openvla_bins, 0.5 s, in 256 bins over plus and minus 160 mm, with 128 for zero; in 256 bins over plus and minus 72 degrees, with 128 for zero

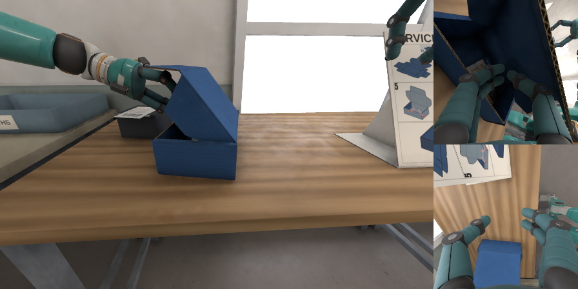R 315 -149 263, 1 86 51, -4 51 -86, 53, tips 0 -35 146, 12 34 147, -12 34 147. L -82 -101 373, 92 35 15, 32 -49 -81, 4, tips 0 11 146, 12 -10 147, -12 -10 147. Base. Head -1 26. Camera 199, 0 -90 -44

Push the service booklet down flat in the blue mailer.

128 128 128 128 128 128 106 128 128 128 128 128 128 128 128 128 169 135 135 117 130 124 7 128 128 128 128 128 128 128 128 128 128 128 128 128 128
